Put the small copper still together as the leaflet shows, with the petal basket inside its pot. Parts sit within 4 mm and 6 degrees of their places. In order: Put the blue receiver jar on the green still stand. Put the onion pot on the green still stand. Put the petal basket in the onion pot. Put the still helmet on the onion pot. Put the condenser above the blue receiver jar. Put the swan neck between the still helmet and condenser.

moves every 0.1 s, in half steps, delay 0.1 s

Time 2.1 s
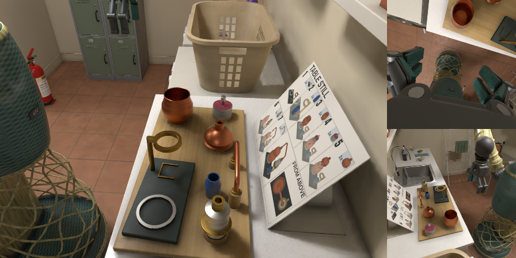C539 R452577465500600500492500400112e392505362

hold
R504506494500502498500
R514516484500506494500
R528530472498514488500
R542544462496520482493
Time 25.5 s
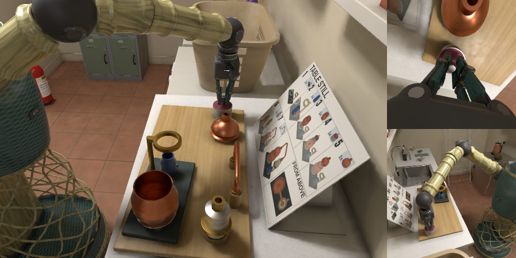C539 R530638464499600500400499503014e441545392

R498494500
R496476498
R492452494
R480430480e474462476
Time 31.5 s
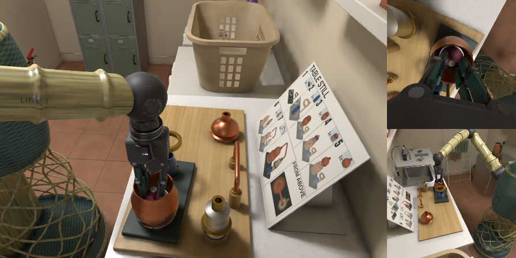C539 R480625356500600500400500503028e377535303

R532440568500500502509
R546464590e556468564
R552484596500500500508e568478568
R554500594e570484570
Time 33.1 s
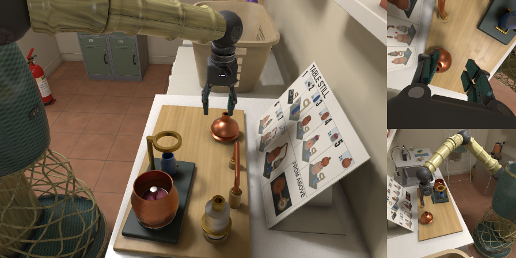C539 R523623427499600500400499502060e427534362

R528526542e528524538
R516514520
hold
hold
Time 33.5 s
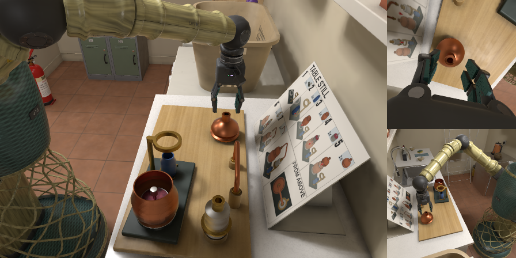C539 R529629438499600500400499502060e434540372

hold
R502516498500500498493
R502532496500500498486
R502540496
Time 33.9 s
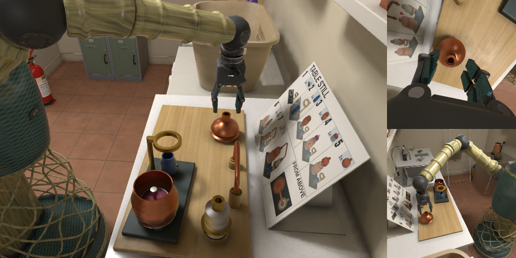C539 R529629438500600500400500502060e434540371

R500536498
R498526500e508512494
R498514502
R500506500
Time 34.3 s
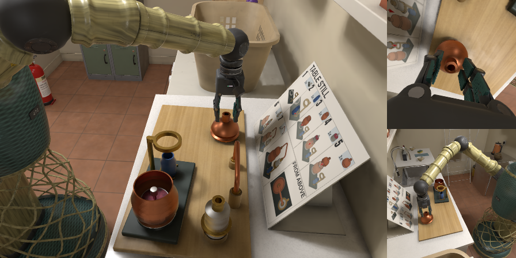C539 R530637437500600500400500502046e436542371

hold
hold
R500498500500500498460
R500500500500500498460
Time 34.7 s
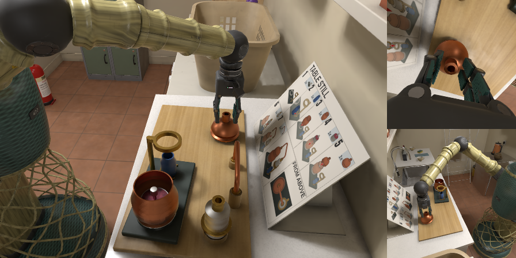C539 R530638437501600500400501502046e436543371

R500500500500500500460
R500500502500500500470
hold
hold
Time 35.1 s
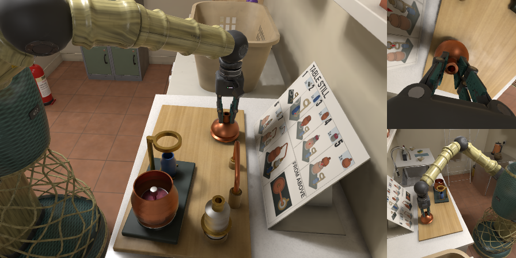C539 R530638437501600500400501502023e436542371

R498488498
R496466492
R492442478
R486426458e470472464
R480420438e460468448
